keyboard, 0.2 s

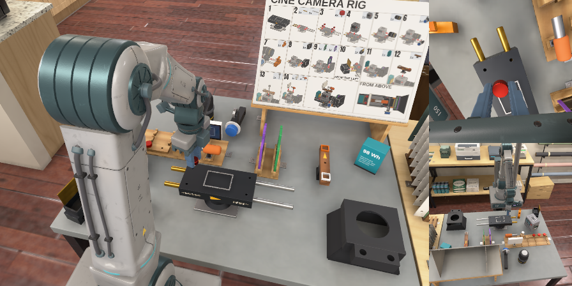R -70 624 563, 0 100 1, 50 0 87, 24. Base. Camera 795, -2 71 71, 100 2 0

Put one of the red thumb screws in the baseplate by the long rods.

> d41 f10 s29 q15 x23
